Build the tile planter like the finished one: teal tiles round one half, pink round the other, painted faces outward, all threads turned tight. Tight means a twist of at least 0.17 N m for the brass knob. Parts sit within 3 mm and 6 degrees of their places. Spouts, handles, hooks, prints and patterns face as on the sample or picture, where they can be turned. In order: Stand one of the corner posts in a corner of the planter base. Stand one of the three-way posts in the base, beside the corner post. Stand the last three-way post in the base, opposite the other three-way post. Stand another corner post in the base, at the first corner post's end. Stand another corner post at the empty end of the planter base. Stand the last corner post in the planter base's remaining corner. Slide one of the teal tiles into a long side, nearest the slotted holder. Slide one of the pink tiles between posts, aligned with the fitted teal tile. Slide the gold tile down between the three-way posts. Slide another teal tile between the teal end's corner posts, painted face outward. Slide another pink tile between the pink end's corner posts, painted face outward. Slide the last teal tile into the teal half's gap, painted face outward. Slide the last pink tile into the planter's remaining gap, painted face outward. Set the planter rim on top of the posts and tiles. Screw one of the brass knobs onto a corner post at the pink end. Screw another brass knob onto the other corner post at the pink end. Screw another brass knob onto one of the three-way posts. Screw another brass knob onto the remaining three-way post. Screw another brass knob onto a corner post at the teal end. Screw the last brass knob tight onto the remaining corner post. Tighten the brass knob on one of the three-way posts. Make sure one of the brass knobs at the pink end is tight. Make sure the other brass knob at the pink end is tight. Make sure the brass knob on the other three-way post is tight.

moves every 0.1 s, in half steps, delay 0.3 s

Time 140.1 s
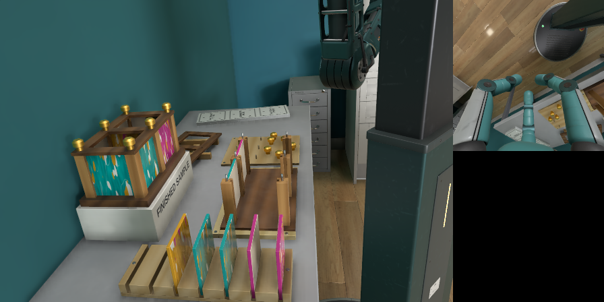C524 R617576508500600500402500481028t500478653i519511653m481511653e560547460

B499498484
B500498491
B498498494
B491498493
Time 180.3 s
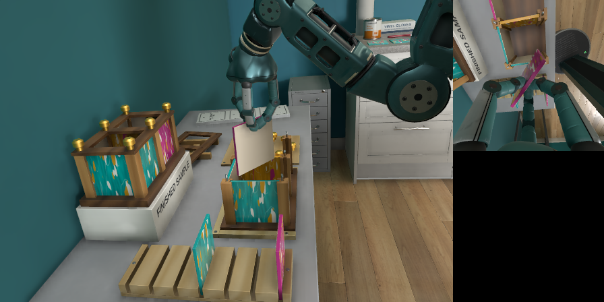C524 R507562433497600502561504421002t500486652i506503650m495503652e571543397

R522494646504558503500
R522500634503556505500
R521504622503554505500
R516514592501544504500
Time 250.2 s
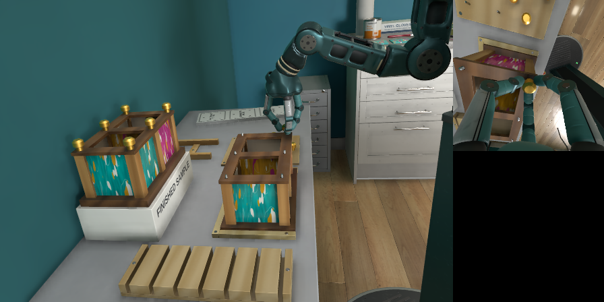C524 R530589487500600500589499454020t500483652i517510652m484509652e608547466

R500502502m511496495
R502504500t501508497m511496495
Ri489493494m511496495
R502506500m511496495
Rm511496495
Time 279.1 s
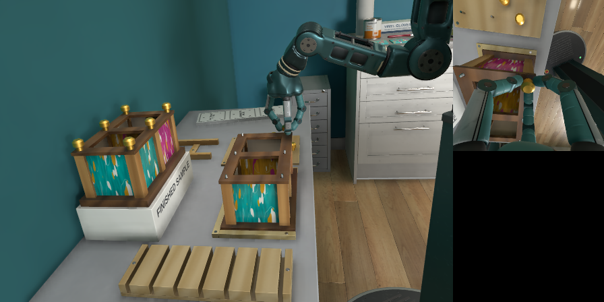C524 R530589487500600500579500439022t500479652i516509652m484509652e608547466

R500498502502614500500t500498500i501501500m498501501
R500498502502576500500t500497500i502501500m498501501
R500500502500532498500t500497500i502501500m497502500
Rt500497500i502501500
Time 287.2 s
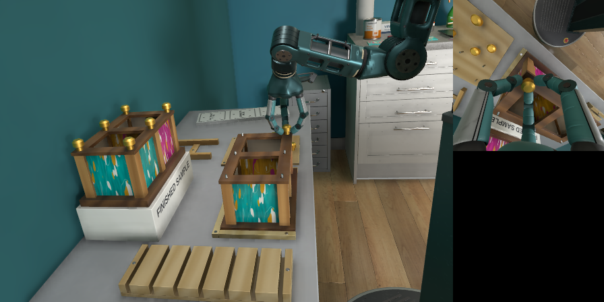C524 R530589487499600500500500400025t500478653i518510652m483510652e595545466

R498498500500398502500t500510496i487493495m514492494
R498498502500476502500t500500501i498499500m501499500
R500500502500560500500t500505499i495497498m505497498
R500500500500606500500t500511495i487493493m513493493
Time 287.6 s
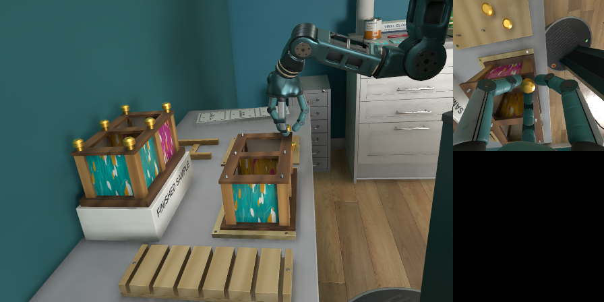C524 R530589487501600500571499430025t500479652i518510652m483510652e606547466

R500500500502616500500t500511495
R500500500502620500500t500503499i496498499m504498499
R500498500500604500500t500498501i502501501m499501501
R500498500500526500500t500497501i503501501m498501501
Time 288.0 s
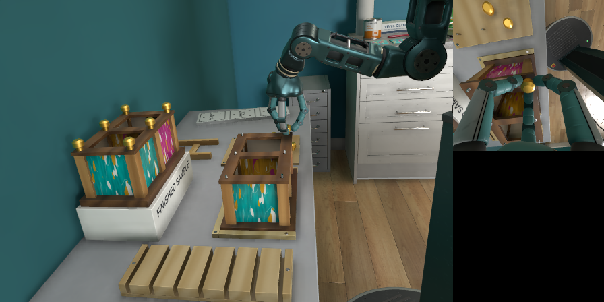C524 R530589487500600499557499418020t500480652i516509651m485509651e604547466

R500500500500440498500t500497500i503502500m498501500
R502502500500392498500t500497500i503502500m497502500
R502500500500382500500t500504499i498499500m501499500
R502500500500382502500i496498499m504498499
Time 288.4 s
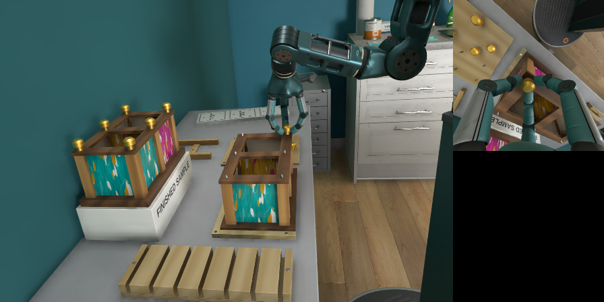C524 R530589487500600500500500400024t500478653i517510652m484509652e595545466

R498498502500398502500t500511496i488493495m513493494
R498500502500476502500t500499500i498499500m500500501
R500500500500560502500t500504498i496498498m505497498
R498500500500606500500t500509496i491495495m511494494
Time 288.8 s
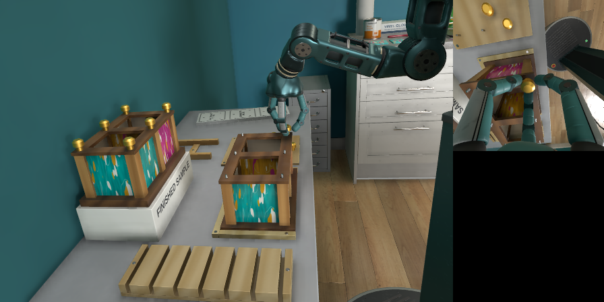C524 R530589487501600500572499430024t500479653i517510652m484510652e606547466

R498500500500618500500t500509496m511494494
R498498500500618500500t500502499i497499499m503498499
R500498502502604500500t500498501i501501501m498501501
R500498502502526500500i502501501m498501501
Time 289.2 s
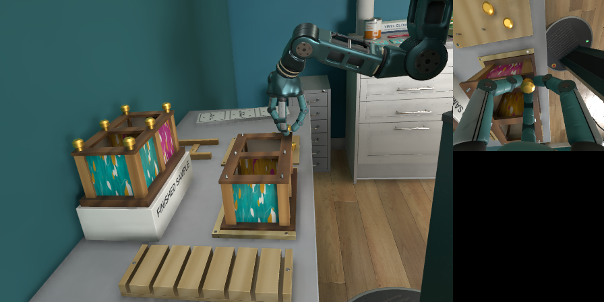C524 R530589487500600499557499418021t500480652i516509651m485509652e604547466

R500500500500440498500t500497500i502501500m497502500
R502500500498392498500t500497500i502501500
R502500500500382500500t500504500i501500500m501499500
R502500500500382502500t500505499i496497499m506497498
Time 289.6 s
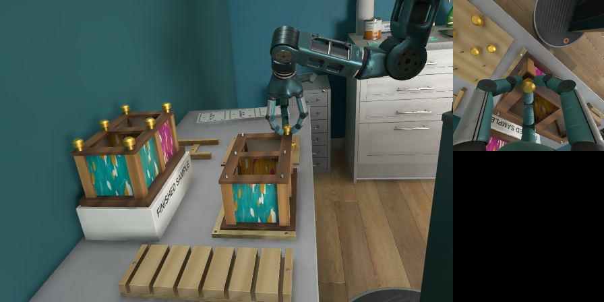C524 R530589487499600500500500400024t500479653i517510652m483510653e595545466

R500500500500398502500t500512495i486492493m515491492
R498500500500476502500t500500499i498499501m500500501
R500500500500560500500t500507497i494496497m508496496
R500498500500608500500t500512495i488493493m514492492
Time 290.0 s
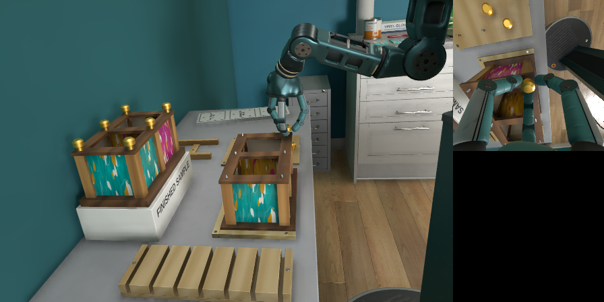C524 R530589487501600500571499430024t500479653i518510652m484510652e606547466

R500500500502618500500t500510496i490494494m511493494
R500500500502618500500t500503499i497498499m503498499
R500498500500610500500t500498500i501501501m499501501
R500498500500572500500t500497500i502501501m498501501
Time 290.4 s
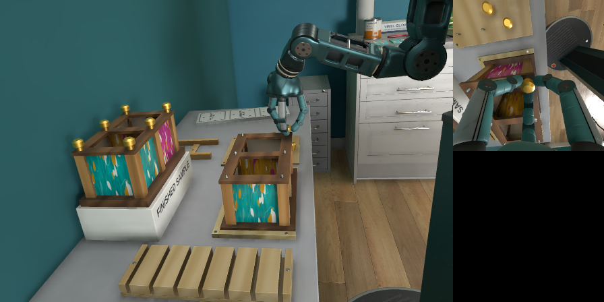C524 R530589487500600499556499417020t500480652i516509651m485509652e604547466

Rt500497500i503502500m498501500
Rt500497500m497501500
Rt500499500
R500500500500492500500i502501500m497502500
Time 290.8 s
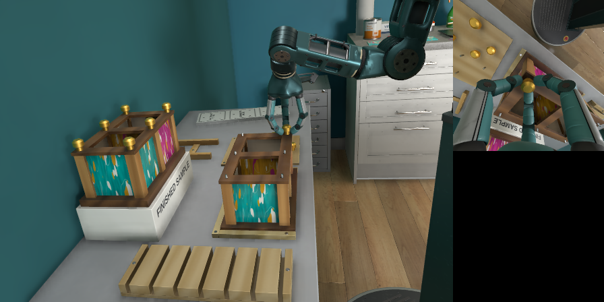C524 R530589487499600500488500401024t500478652i517510652m483510653e593545466

R500500500500454500500
R500500500500412500500i502501501m498501500
R502500500500388500500t500499501
R502498500500382500500t500502500i498499500m503499500
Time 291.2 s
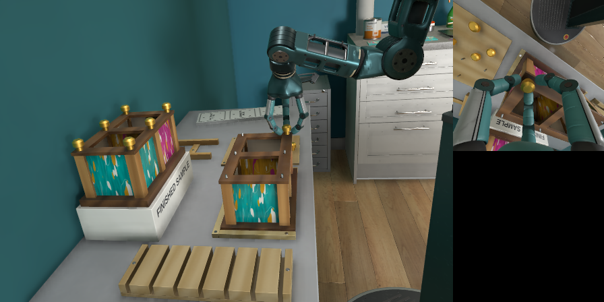C524 R530589487500600500488500401029t500476652i519511652m481511653e592545466

R502498502500382500500t500504500i496497500m504497500
R500498502500398502500t500505500
R500500502500476502500t500502500i499499500m501499500
R500500500500560500500t500504498i494497497m506496497
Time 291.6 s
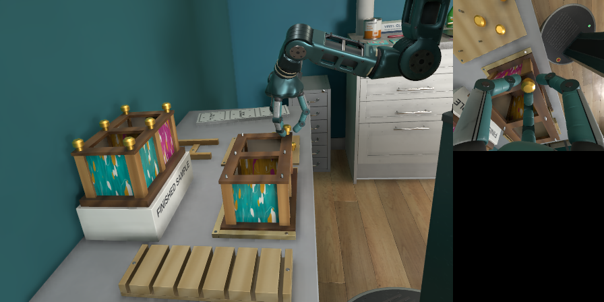C524 R530589487501600500555499417031t500476652i521512653m480512653e603547466

R500500500500606500500t500508496i489494494m511494494
R500500500502618500500t500509496i488493494m512493494
R500500500502620500500t500505497i493496496m507496496
R500498502502604500500t500499500i500500499m500500499
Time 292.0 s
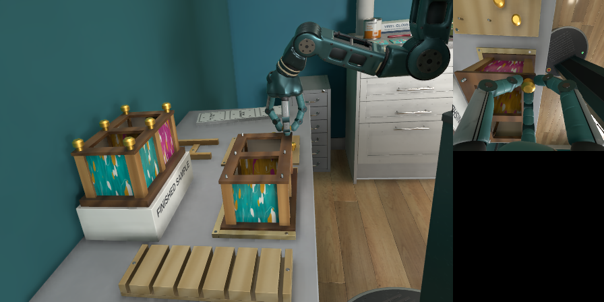C524 R530589487501600499572499431023t500480652i517510652m483510652e606547466

R500498502500524500500t500495501i505503501m495503501
R500500500500438498500t500495501i506503501m494503501
R502500500498392500500i505503501
R502500500500382500500t500503501i499499501m502499501
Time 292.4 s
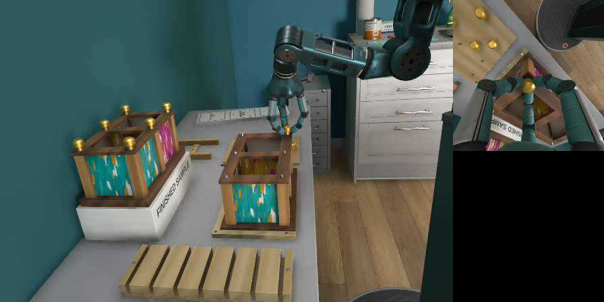C524 R530589487500600500500500400021t500480651i516509651m484509651e595545466

R502498500500382502500t500505500i496498500m504498500
R498498500500398502500t500505500
R498500502500476502500t500502499i499499499
R500502500500560500500t500505498i496497498m505497498
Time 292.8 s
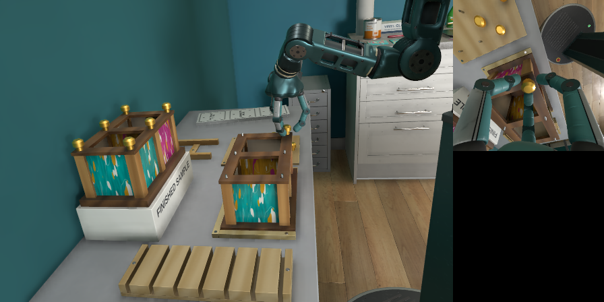C524 R530589487501600499555499417032t500476653i521512652m479512653e603547466

R500500498500608500500t500508496i491495495m509495495
R500500500502618500500t500507497i492496496m508495496
R500498500502618500500t500502499i499499499m502499499
R500498500500602500500t500499501i502501501m498501501
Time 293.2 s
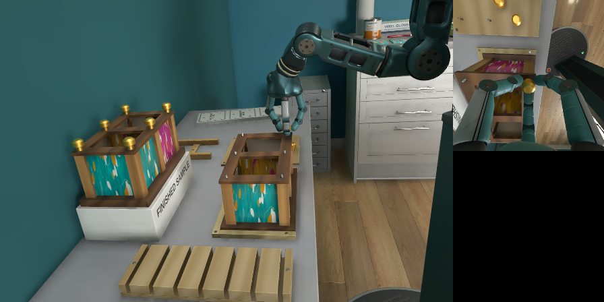C524 R530589487501600499572499431023t500480652i517510652m483510652e606547466

R500498500500526500500t500498501i503502501m497502501
R502498500500440498500t500497500i503502501m497502501
R502500500500392498500t500497499i503502500m497502500
R502500500500382500500t500503500i498499501m503499500
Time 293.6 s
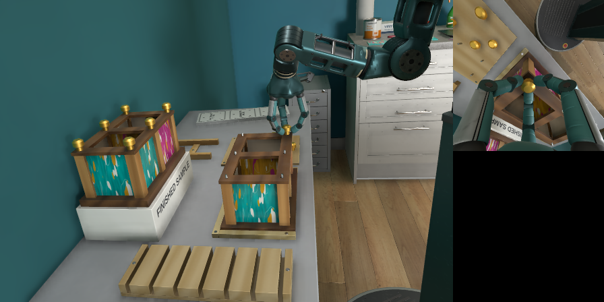C524 R530589487499600500500500400023t500480652i517510651m484509652e595545466

R500500500500382502500t500503499i498499499m503498498
R498500500500398502500t500510496i489493495m512493494
R498500502500476502500t500500499i497498500m502499500
R500500500500560500500t500504499i496498499m504498499
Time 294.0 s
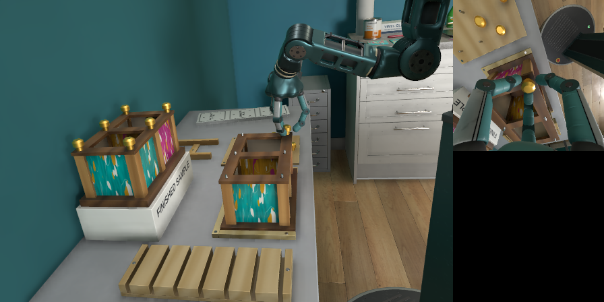C524 R530589487501600500555499417028t500478652i520512652m481511652e603547466

R500498500500606500500t500510497i489494495m512493495
R500500500500618500500t500510496m512493494
R500500500502620500500t500503498i497498498m503498498
R500500500502602500500t500498499i501501500m499501500
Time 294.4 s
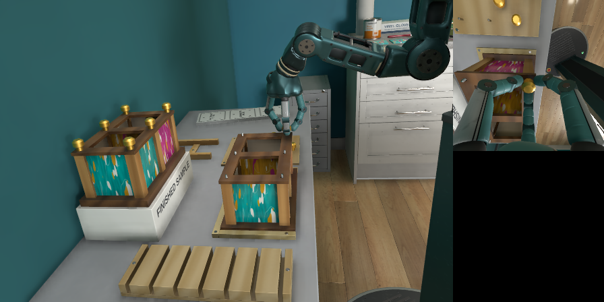C524 R530589487501600499572499431022t500480652i517510652m484509652e606547466

R500500500500524500500t500497500i502501500m498501500
R500500500500440498500t500497500i502501500m497502500
R502500500500392498500i502501500
R502498500500382500500t500501501i499499501m501499501
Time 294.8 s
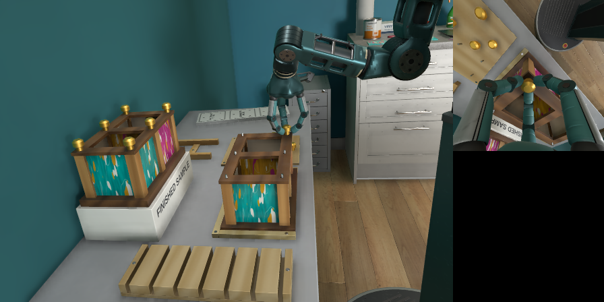C524 R530589487500600500500500400022t500480652i517510652m484509652e595545466

R502498500500382502500t500503501i497498501
R500500502500398502500t500504501
R498500502500476502500t500501499i498499499m502499499
R500500500500560500500t500505497i494497496m507496496
